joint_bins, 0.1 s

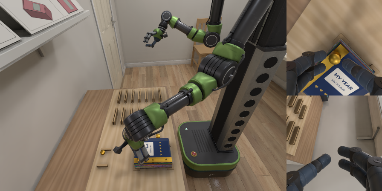R joints 23 -10 127 35 -99 -56, 500 -192 1127, 70 68 -21, 15 15 98, 11, tips 0 -14 145, 12 14 147, -12 14 147. L joints 33 28 59 32 -85 92, 563 486 889, -9 10 -99, 60 -79 -13, 25, tips 0 22 145, 12 -20 147, -12 -21 147. Torso joints 754. Base. Camera 505 800 1452, 4 -79 -62, -100 0 -7

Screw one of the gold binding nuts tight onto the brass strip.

128 128 128 128 128 128 22 128 128 128 128 128 128 128 128 128 126 124 134 113 148 174 52 128 128 128 128 128 128 128 128 128 128 128 128 128
